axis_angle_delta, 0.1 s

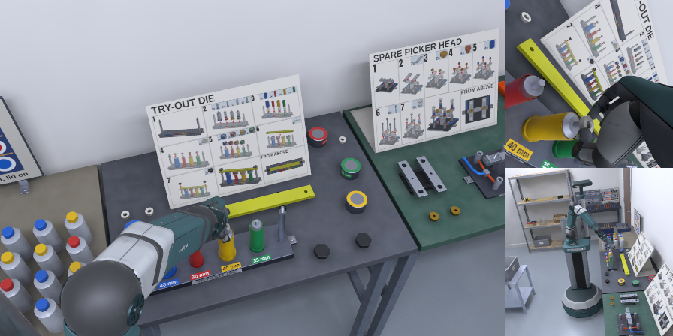R 343 413 142, 34 -6 -94, 16 99 0, 8, tips 18 31 106, 18 64 108, 6 44 66. Base. Camera 226 -234 1166, 17 61 -77, 96 -29 -1

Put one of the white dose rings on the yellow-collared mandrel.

position: 0.1 0.1 -0.9; gripper: 0.5; thumb: 0.0 0.2 -0.1; index: 0.0 -0.2 -0.1; middle: 0.0 0.0 0.0
base: 0.0 0.0 0.0
